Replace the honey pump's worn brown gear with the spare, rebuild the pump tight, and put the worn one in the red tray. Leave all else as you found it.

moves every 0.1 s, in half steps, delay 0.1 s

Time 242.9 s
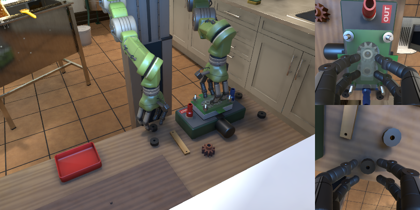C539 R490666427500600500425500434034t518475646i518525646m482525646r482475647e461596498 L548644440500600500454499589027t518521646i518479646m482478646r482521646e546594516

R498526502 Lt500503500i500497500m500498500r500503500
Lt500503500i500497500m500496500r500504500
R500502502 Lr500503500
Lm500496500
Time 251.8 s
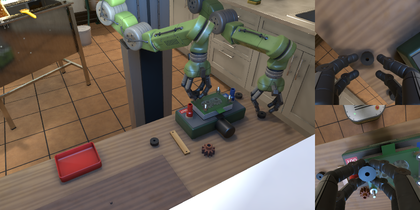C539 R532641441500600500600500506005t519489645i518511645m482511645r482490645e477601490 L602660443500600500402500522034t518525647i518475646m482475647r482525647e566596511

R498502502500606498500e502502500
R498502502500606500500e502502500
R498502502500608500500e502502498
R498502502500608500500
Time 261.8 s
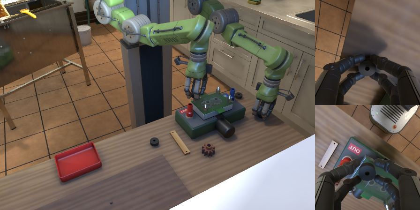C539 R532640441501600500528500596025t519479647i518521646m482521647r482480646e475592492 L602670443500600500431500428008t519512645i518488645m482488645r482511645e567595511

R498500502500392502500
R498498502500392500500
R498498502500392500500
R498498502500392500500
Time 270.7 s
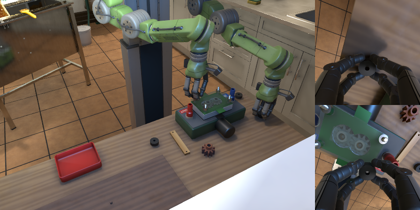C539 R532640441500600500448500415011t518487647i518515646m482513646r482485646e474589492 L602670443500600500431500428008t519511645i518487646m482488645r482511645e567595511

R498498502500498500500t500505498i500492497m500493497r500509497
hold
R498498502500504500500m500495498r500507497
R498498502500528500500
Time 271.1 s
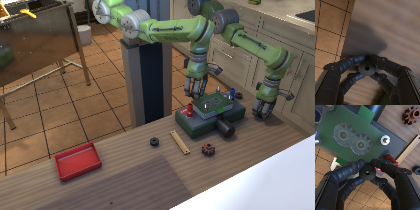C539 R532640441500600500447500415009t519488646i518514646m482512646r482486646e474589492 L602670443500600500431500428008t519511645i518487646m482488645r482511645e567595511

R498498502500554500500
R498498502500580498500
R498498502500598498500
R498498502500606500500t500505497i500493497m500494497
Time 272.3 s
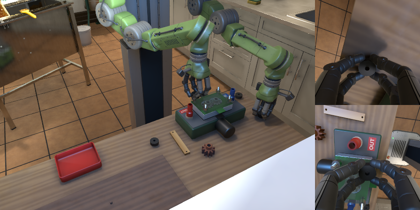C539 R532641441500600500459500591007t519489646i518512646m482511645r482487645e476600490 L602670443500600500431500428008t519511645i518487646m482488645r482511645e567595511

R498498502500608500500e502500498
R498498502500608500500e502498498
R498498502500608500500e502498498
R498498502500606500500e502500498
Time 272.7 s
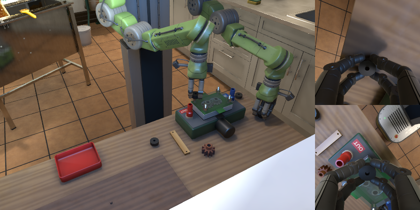C539 R532641441500600500537500593007t519489646i518512646m482511645r482487645e476600490 L602670443500600500431500428008t519511645i518487646m482488645r482511645e567595511

R498498502500608500500e500500498
R498498502500608498500e502500498
R498498502500608498500e500500498
R498498502500608500500
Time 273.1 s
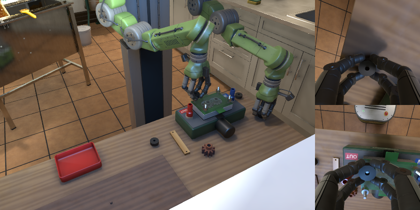C539 R532641441500600500593499537007t519489646i518512646m482511645r482487645e476600490 L602670443500600500431500428008t519511645i518487646m482488645r482511645e567595511

R498498502500608500500e506502498
R498498502500606500500e502496500
R498498502500606500500e502496500
R498498502500608500500e504502498
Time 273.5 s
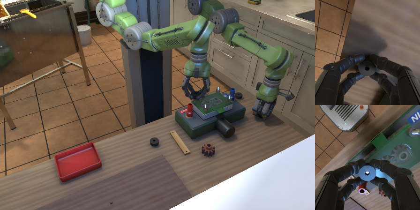C539 R532641441500600500591500460007t519489646i518512646m482511645r482487645e476600490 L602670443500600500431500428008t519511645i518487646m482488645r482511645e567595510

R498498502498608500500e504504498
R498498502498608498500
R498498502500606498500t499505498i501492497m501494498r501508497
R498498502500590500500t500502499i500497499m500498499r500503499e506510496
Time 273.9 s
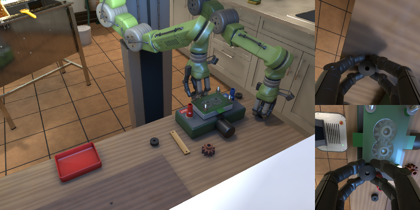C539 R532641441500600500534500406007t519489646i518513646m482511645r482487645e477603490 L602670443500600500431500428008t519511645i518487646m482488645r482511645e567595511

R498498502500568500500t500499500i500501500m500501500r500499500
R498498502500538500500t500499500m500501500r500499500
R498498502500514500500t500498500i500502500m500501500r500498500
Rt500498500i500502500m500502500r500497500
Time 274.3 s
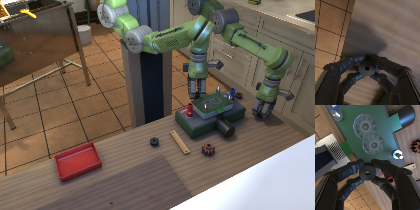C539 R532641441500600500502500400011t519487646i518514646m482514646r482486646e477604490 L602670443500600500431500428008t519511645i518487646m482488645r482511645e567595511

Rt500493500i500506500m500505500r500494500
R498498502500498500500i500507500m500507500r500493500
R498498502500478500500i500505501r500496501
R498500502500450500500t500498501m500504501
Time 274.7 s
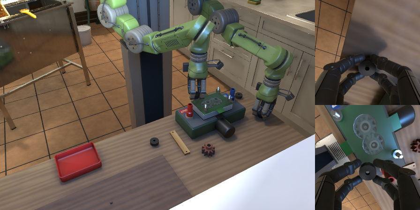C539 R532641441500600500508500400024t519480646i518520646m482520646r482479646e477603490 L602670443500600500431500428008t519511645i518487646m482488645r482511645e567595511

R498500502500424500500
R498498500500404500500t500499500
R498498500500394500500
R502500506502392500500
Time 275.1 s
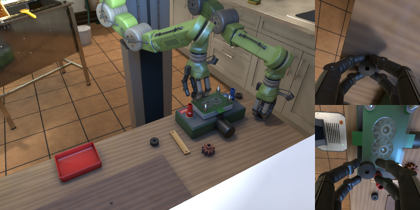C539 R531641440500600500568500427027t519479646i518523647m482521647r482479647e476601490 L602670442500600500431500428008t519511645i518487646m482488645r482511645e567595510

R502498506500392500500
R500498504500392500500
R498500502500392500500
R498500500500392500500
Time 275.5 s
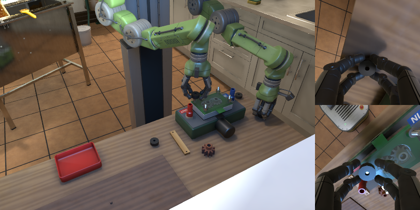C539 R532641441500600500600500499026t519479646i518521647m482521647r482479647e476597491 L602670443500600500431500428008t519511645i518487646m482488645r482511645e567595511

R496498500500394500500
R498498500500394500500
R498500502500392500500e500494500
R498498502500392500500e502502500
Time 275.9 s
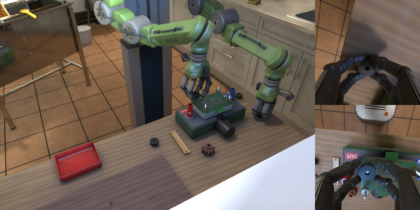C539 R532641441500600500570500571026t519479646i518521647m482521647r482479647e475594491 L602670443500600500431500428008t519511645i518487646m482488645r482511645e567595511

R498498502500392500500e502504498
R500498502498392500500
R498498502498392500500e502500500 Le502498498
R498498502500392500500e502504498
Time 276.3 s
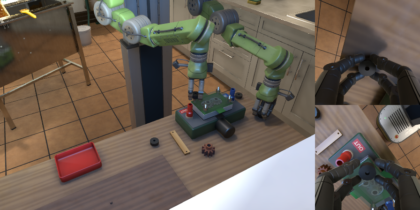C539 R532641441500600500497500600026t519479646i518521647m482521647r482479647e475594492 L602670443500600500431500428008t519511645i518487646m482488645r482511645e567595511

R498500500500394500500e504502496
R498500502500394500500e502498498
R498498502500392500500e502500498
R498498502500392500500e502500498
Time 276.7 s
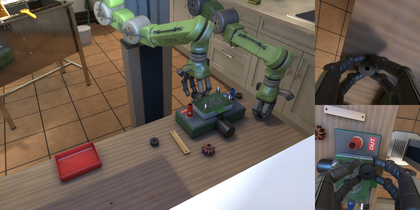C539 R532641441500600500426500567026t519479646i518521647m482521647r482479647e475594491 L602670443500600500431500428008t519511645i518487646m482488645r482511645e567595511

R498500502500392500500e502500498
R498500502500392500500e502502498
R498498502500392500500e502500498
R498498500500392500500i500497500m500498500r500502500e502498498
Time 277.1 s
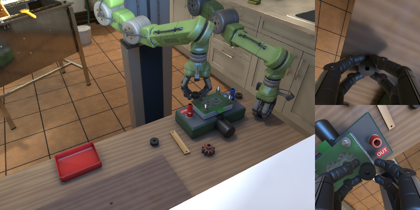C539 R532641441500600500400500493026t519479646i518521647m482521647r482479647e475594491 L602670443500600500431500428008t519511645i518487646m482488645r482511645e567595511

R498498500498392500500t500504501i500494500m500495500r500505500e502502498
R498500502500394500500m500495500
R498498502500408500500t500504500i500494500m500495500r500505500
R498498502500426500500i500498499m500499499r500501499
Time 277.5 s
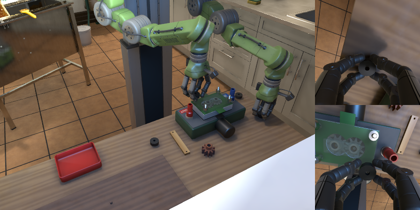C539 R532641441500600500433500426017t519483647i518516647m482517647r482484647e475593492 L602670443500600500431500428008t519511645i518487646m482488645r482511645e567595511

R498500502500454500500t500505498i500493497m500493498r500506498
Rt500508497i500488495m500489496r500511496
Rt500509496i500485494m500487495r500514495
Rt499504499i500491497m500494498r500508497
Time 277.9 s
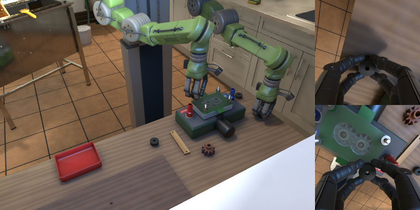C539 R531641441500600500449500414009t519488645i518513646m482511645r482488645e475592492 L602670442500600500431500428008t519511645i518487646m482488645r482511645e567595511

Ri500491497m500495498
hold
Rt500504499r500508497 Lt500494498i499510496m499510497r499488495
R500496504m500494498
hold
Ri500489496r500509497
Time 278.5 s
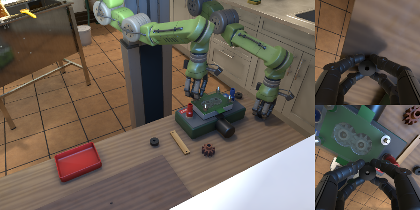C539 R532641441500600500449500414009t519488645i518513646m482512645r482488646e475592492 L602670442500600500431500428008t519511645i518487646m482488646r482511645e567595511

Rt500505498i500488496m500491497r500510497 Lt500495498i499508497m499509497r499490496
Rt500506498i500486495m500490496r500511496 Li499507497m499508497r499491496
R500496504500508500500m500489496r500512496 Lt500496498m499507497r499492496
R500496504500532500500t499506497r500512495 Li499506498r499492497
R500496502500558500500t499506498
R500496502500580500500t499505498i500488495m500491496r500510496 Lt499495498i500509497m500509496r500490496
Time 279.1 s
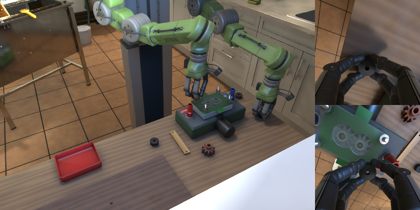C539 R532641441500600500436500423007t519490645i518513646m482511645r482489646e475593492 L602670442500600500431500428008t519511645i518487646m482488646r482511645e567595511

R500496502498594500500t500504499i500489496m500492497r500509497 Lt499494498i500510496m500510496r500488495
R500496504498600500500t500503499i500491497m500494498r500507497
R500498504500600498500t500502499i500492497m500495498r500506497
R500498502500600498500i500494498m500496499r500504499 Lr500489495
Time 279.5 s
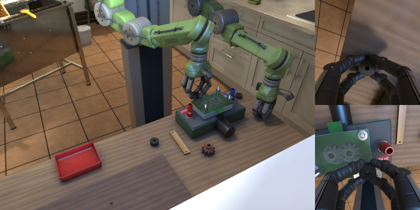C539 R532641441500600500402500482008t519489646i518514647m482511646r482488646e476597491 L602670442500600500431500428008t519511645i518487646m482488646r482511645e567595511

R498498502500600500500t499501500i500495498m500497499r500503499 Lt500495498i500508497m500509497r500490496
R500498502500600500500t499501500m500498499r500503499
R500498502500600500500t499501500m500498500e504504496
R500498502500600500500t500501500i500495499m500499500r500503499 Lt500496498i500507497m500508497r500491496
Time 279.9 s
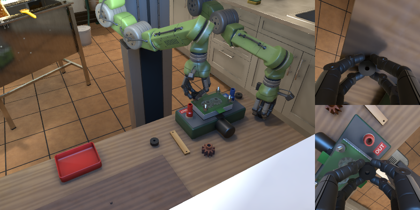C539 R532641441500600500416500554009t519488646i518514647m482512646r482488646e476600490 L602670443500600500431500428008t519511645i518487646m482488646r482511645e567595511

R498498504500600500500e504500498 Li500506498r500492497
R498498504500600500500t499500500i500496499r500502500e502498500 Lm500507497
R500500502500598500500t499500500m500499500e504500498 Lt500495498i500508497m500509496r500491496
R500498502500598500500r500502499e504500498 Lt499494498i500510496m500510496r500489495
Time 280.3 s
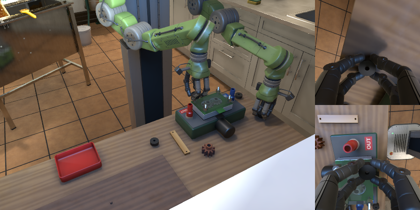C539 R532641441500600500475500597010t519487647i518513647m482512646r482487647e476601490 L602670442500600500431500428008t519511645i518487646m482488646r482511646e567594510

R498498502500600498500e502498500
R498500502500600498500 Lm500510496
R498500502500594500500e502500498 Le502502498
R498498502500578500500m500500499 Lt500495498i500508497m500509497r500490496
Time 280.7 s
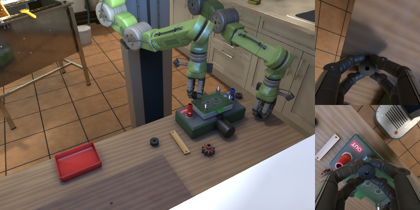C539 R532641441500600500546500589010t519487647i518513647m482512646r482487647e476601490 L602670443500600500431500428008t519511646i518487646m482488646r482511645e567595510

R498498502500556500500
R498498502500528500500 Lt500496498i500507497m500508497r500491496
R498498502500508500500 Li500506498r500492497
Rm500499500
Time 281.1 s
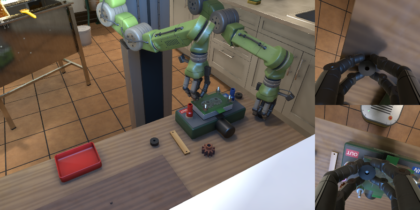C539 R532641441500600500573500569010t518487647i518513647m482513646r482487647e477601490 L602670443500600500431500428008t519511645i518487646m482488646r482511645e567595511

Ri500498499 Lt500495498i500508497m500509496r500491496
R498498502500508500500 Lt500494498i500509497m500510496r500489496
R498498502500526500500
R498498502500540500500
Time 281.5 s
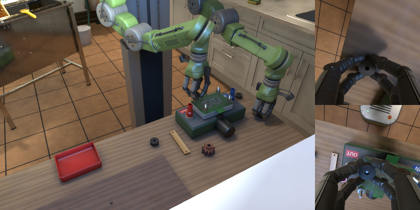C539 R532641441500600500578500562010t518487647i518513647m482513646r482487647e477602490 L602670443500600500431500428008t519511645i518487646m482488646r482511646e567595511

R498498502500546498500 Lt499495498i500508497m500509496r500491496
R498500504500540500500 Lt499497499i500506498m500507498r500493497
R498498504500522500500t500502499r500501500 Lt499498499i500504498m500505498r500494497
Lr500495498
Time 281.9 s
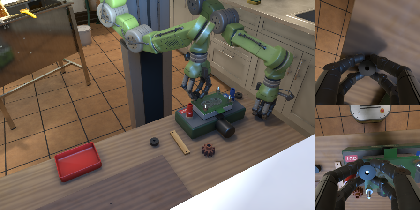C539 R532641441500600500592500540011t518486647i518512647m482513646r482487646e477603490 L602670442500600500431500428009t519512646i518487646m482488646r482512646e567595511

Lt500498499i500503499m500504498
Lt500497499i500505499m500506498r500494498
R498500504500508500500 Lt500494498i500509497m500510496r500490496
R498500504500526500500e502498500 Lt500494497i500510496m500511495r500489495
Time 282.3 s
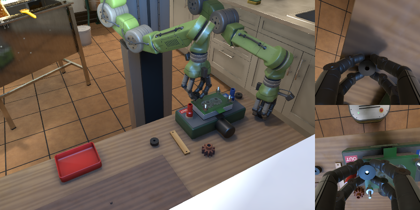C539 R532641441500600500593500537010t518486647i518512647m482513646r482487647e477603490 L602670442500600500431500428008t519512646i518487646m482488646r482512646e567595511

R498498502500540500500i500499500e498492500 Li500508497m500510496r500490496e502498496
R498498504500546500500t500503499m500497499 Lt500496498i500506497m500508497r500492497
R498498504500540500500t500504499i500499500m500496499 Lt499495498i500508497r500491496
R498500502500522500500 Lt499494498i500509496m500510496r500489495
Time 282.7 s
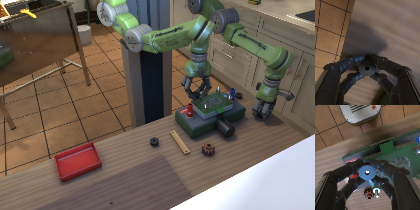C539 R532641441500600500600500509010t518485647i518511646m482514647r482488647e477603490 L602670442500600500431500428008t519511645i518487646m482488646r482511645e567595511

Rm500496499
R498498504 Lm500511496
Rt500503499m500497499r500499500
Rt500502499m500498499 Lr500490496
Rt500501500m500499500r500500499
Rt500499500i500501500m500501500r500499500
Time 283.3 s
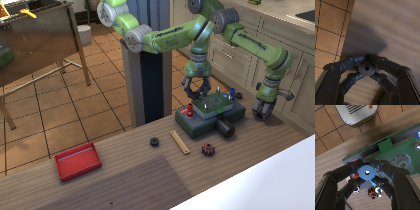C539 R532641441500600500600500506011t519484647i518511646m482515647r482488646e477603490 L602670442500600500431500428008t519511645i518487645m482488646r482511645e567595511

Rt500498500i500502500m500502500r500498500 Lt500495498i500508497m500509496r500491496
Rt500497500i500503500m500502500r500497500
Rt500497500i500504500m500503500r500496500
Rt500494500i500510501m500507500r500490501
Rt500496499i500511500m500505499r500489500 Lm500510496r500490496
Rt500498499i500508500r500490500
